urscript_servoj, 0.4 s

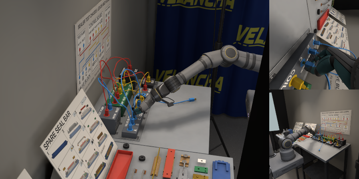R joints -3 71 46 56 -95 20 -7, 703 277 67, 69 -27 -68, 33 94 -3, 4, tips 13 27 104, 13 50 105, 6 38 53. Torso joints 574. Base. Camera 434 1832 969, 16 -88 -44, -98 -19 3
servoj([-0.0547, 1.2371, 0.8037, 0.9834, -1.6498, 0.3513, -0.1160])
rq_move(241)
set_thumb([0.013, 0.027, 0.104])
set_index([0.013, 0.050, 0.105])
set_middle([0.006, 0.038, 0.053])
set_torso([0.574])
set_base([0.000, 0.000, 0.0000])

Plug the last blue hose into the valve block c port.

servoj([-0.0580, 1.2457, 0.7778, 0.9935, -1.6939, 0.3313, -0.0583])
rq_move(255)
set_thumb([0.015, 0.046, 0.097])
set_index([0.016, 0.032, 0.097])
